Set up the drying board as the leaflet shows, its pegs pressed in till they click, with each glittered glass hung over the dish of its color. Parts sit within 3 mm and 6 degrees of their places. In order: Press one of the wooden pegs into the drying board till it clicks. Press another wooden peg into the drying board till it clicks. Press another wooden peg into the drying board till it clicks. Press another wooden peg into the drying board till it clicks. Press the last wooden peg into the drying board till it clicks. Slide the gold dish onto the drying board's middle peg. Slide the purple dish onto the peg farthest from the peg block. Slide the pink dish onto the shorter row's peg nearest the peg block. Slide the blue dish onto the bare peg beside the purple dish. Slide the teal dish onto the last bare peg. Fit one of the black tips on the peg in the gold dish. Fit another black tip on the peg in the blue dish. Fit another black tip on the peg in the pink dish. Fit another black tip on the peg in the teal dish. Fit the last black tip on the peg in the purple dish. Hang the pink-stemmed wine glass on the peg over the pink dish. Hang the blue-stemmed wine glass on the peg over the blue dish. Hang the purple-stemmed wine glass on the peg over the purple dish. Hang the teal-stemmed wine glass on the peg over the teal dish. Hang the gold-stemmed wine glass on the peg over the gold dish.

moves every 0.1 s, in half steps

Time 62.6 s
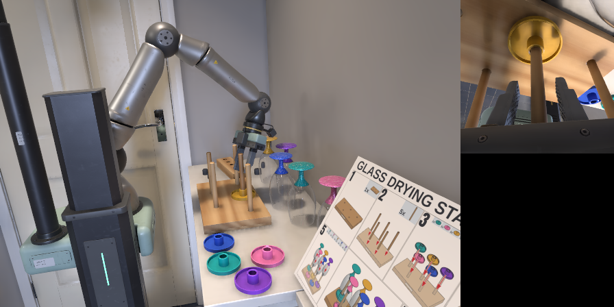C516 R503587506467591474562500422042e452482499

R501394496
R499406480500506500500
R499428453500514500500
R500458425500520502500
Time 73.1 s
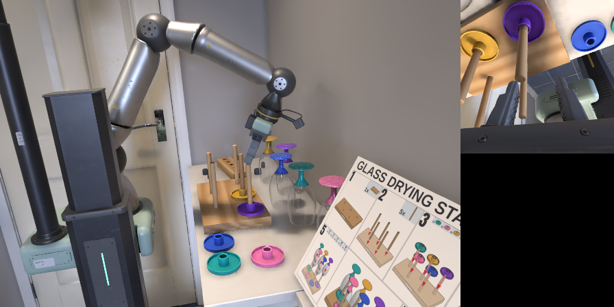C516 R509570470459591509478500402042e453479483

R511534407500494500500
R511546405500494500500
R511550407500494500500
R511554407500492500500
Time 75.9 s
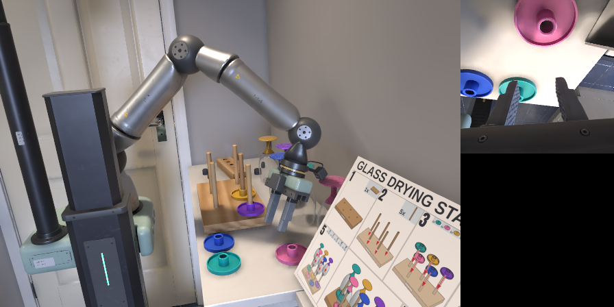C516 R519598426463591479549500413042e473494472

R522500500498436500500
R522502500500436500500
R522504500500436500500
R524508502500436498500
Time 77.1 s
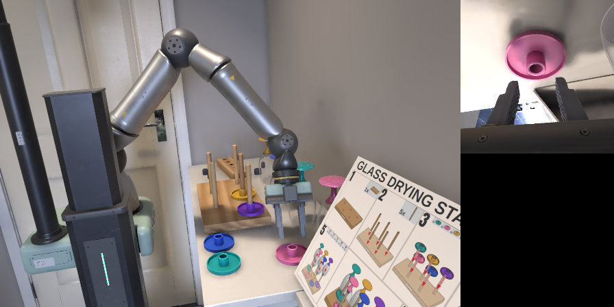C516 R530607426500591458600500502042e469490473

hold
R500502500
R500510500
R500520500
R500530500
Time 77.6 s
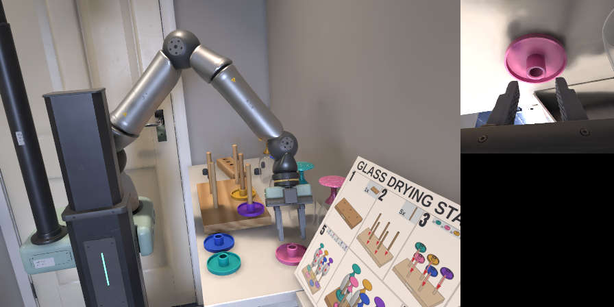C516 R530609426500591458600500502042e470492473

R498538500
R500534500
R500526502
hold
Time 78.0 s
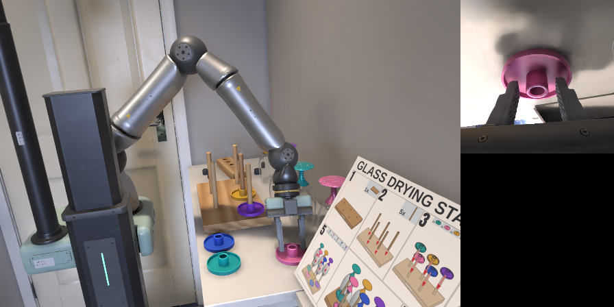C516 R530616426500591458600500502042e474495474

R500504500
hold
R500500500500500500460
R500500500500500500460
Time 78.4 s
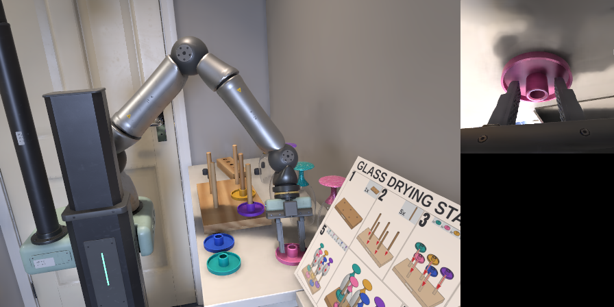C516 R530617426500591458600500502025e474496474

R500500500500500500475
hold
R500492500
R500478500
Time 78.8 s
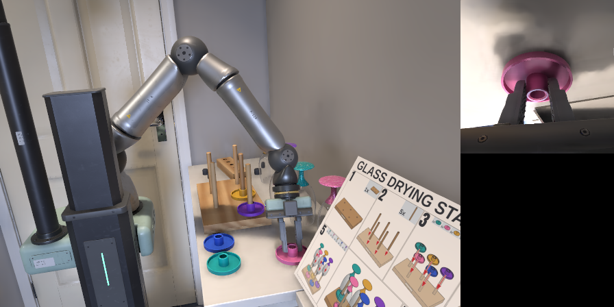C516 R530617426500591458600500502025e474495474

R500454500
R500430500e459464489
R498412500
R498402500
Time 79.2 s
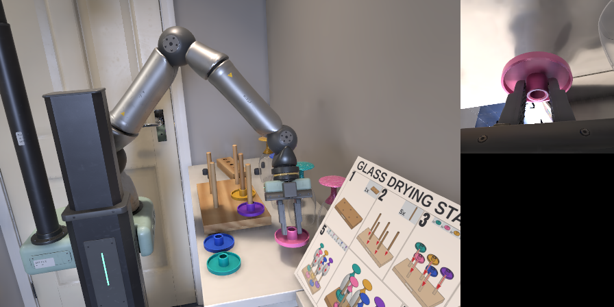C516 R530602426501591458600500502025e466488472

R496400510500504500500
R489402520500508500500
R478412537500514500500
R467424553500522500500
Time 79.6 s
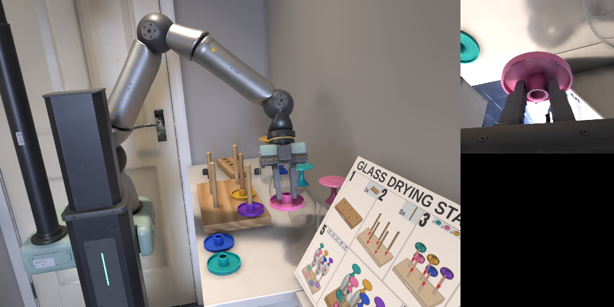C516 R527580431499591458600499496025e453479474

R459442568500526502500
R451462579500530502500
R448478587500534502500
R447484591500534502500
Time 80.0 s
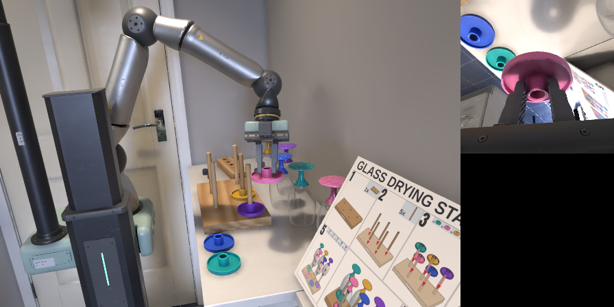C516 R517570448489591459596499474025e444475480

R445486590500534502500
R445486590500534500500
R447488593502534500500
R447488593502536502500
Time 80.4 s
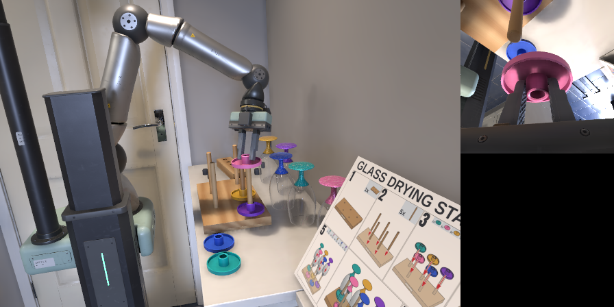C516 R505567468479591463587499450025e437472484

R447488591500536502500
R447488593500534502500
R447486593502534500500
R447486593502534500500
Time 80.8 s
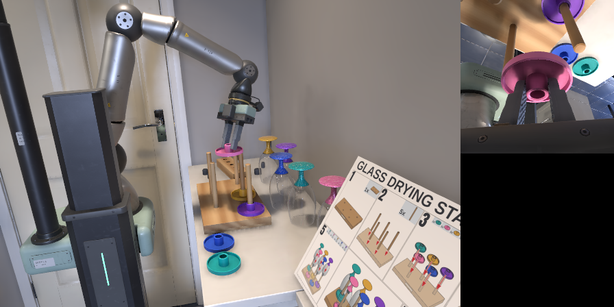C516 R493564488470591470571499429025e432471486

R447490593500536502500
R447492593500536502500
R449500589502534500500
R454514584502530500500
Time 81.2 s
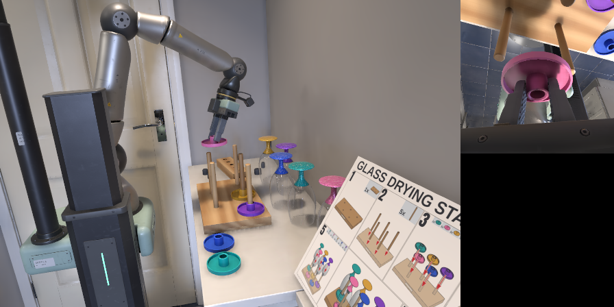C516 R482562508463591479550500413025e428470488

R466528563500522500500e507502507
R480534535500514500500
R494524511
R499512504
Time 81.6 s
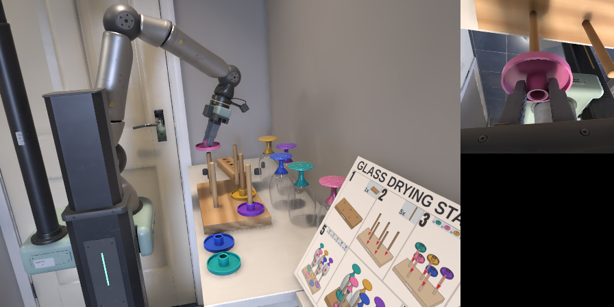C516 R477568517461591483540500408025e430471490

hold
hold
hold
R500508500
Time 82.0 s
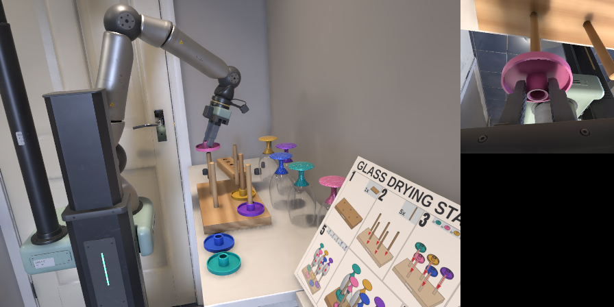C516 R477568517461591483540500408025e430471490

R500518500
R500522500
R500520500
R500522500
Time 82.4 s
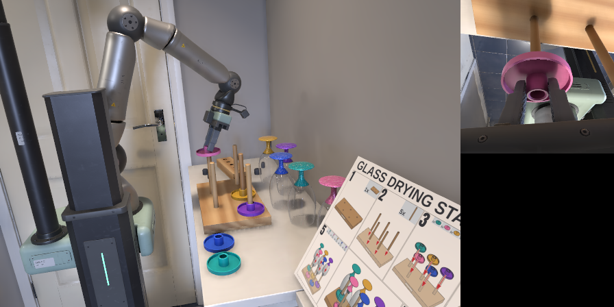C516 R477572517461591483540500408025e431471491

R500528500
R500546500
R500564500
R502576500
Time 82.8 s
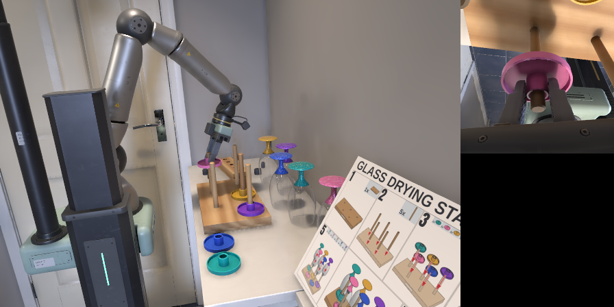C516 R477585517461590483540500408025e436474494

R500582500
R500582500
R500578500
R500566500
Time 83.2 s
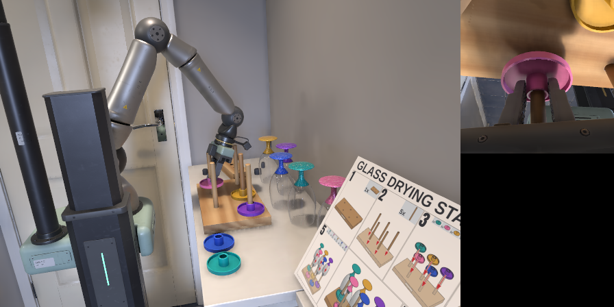C516 R477603517461590483540500408025e446479500

R500552500
R500534500
R500520500
R500508500
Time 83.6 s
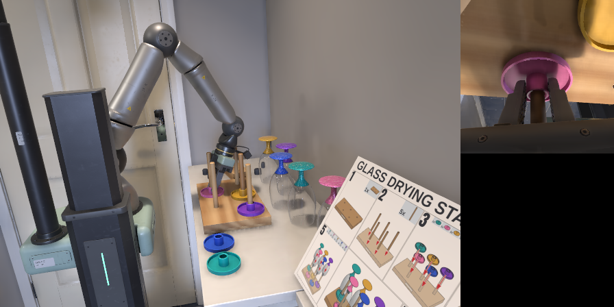C516 R477609517461591483540500408025e451483504

hold
hold
R500500500
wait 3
R500500500500500500517
hold
hold
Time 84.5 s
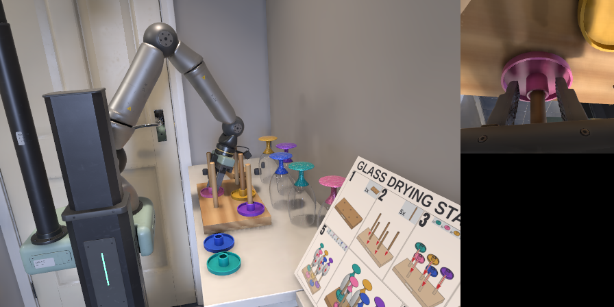C516 R477609517461591483540500408042e451483504

hold
R500494500
R500480500
R500458500
R500428500
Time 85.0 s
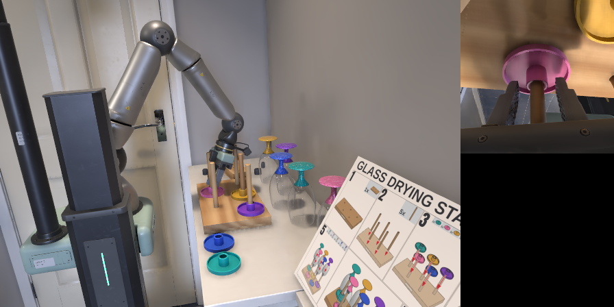C516 R477604517461591483540500408042e448481502

R500406500
R500398500
R500394498
R501392496
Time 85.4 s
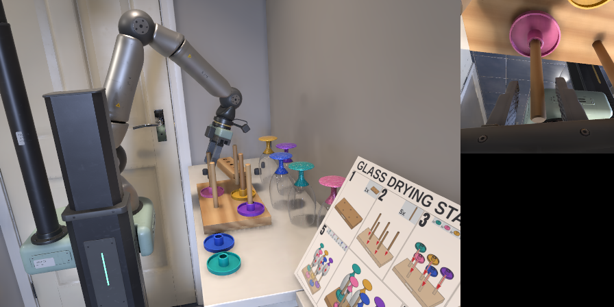C516 R477585517462591483540500408042e436473494

R501400482500502502500
R504422452500506502500
R506450424500508502500
R509482404500510502500
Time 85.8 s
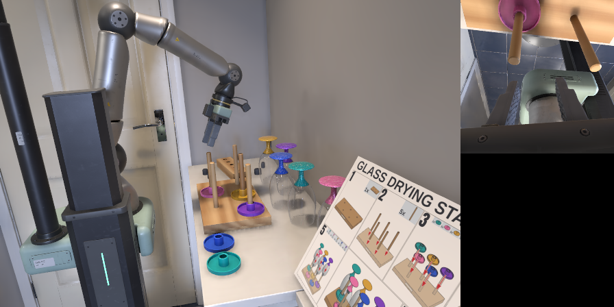C516 R477565507461591485536500407042e426470486

R510506396500510500500
R511518394498510500500
R510522396498512500500
R512526397500512500500
